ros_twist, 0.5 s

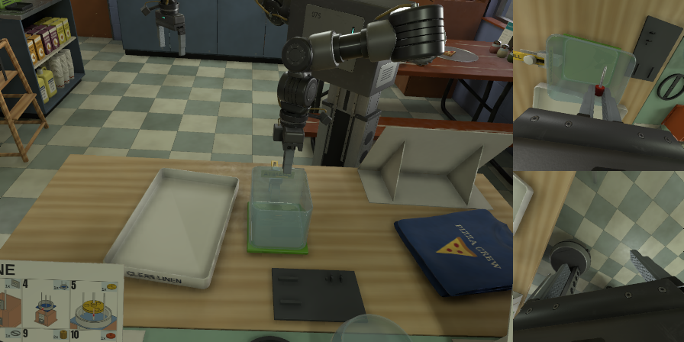R 394 -492 342, 0 0 -100, 0 -100 0, 110. L 531 187 231, 8 6 -100, 71 70 10, 14. Base. Camera 1200 667 781, -62 -54 -57, -69 72 6

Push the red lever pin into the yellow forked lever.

right_twist: {linear: {x: 0.000, y: 0.000, z: 0.000}, angular: {x: 0.00, y: 0.00, z: 0.00}}
right_gripper: {position: 0.110}
left_twist: {linear: {x: -0.065, y: -0.243, z: -0.009}, angular: {x: 0.06, y: -0.08, z: 0.00}}
left_gripper: {position: 0.008}
cmd_vel: {linear: {x: 0.000, y: 0.000}, angular: {z: 0.000}}
